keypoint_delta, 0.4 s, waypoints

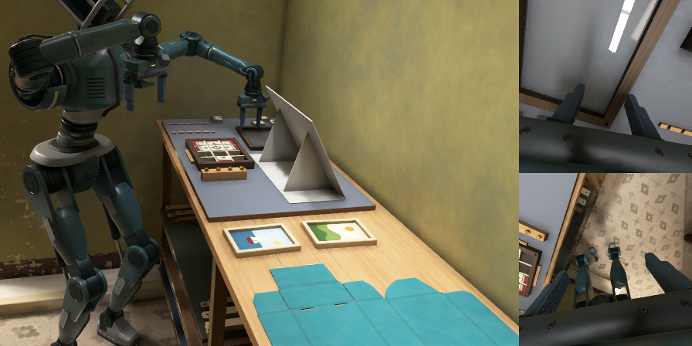R -280 414 1446, 0 100 0, -54 0 -84, 110. L 17 660 2106, 0 100 -1, -92 0 -40, 59. Base. Camera 1590, 3 38 92, 100 -8 0

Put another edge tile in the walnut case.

R500500500 L535500643502499498500499502 B500500500
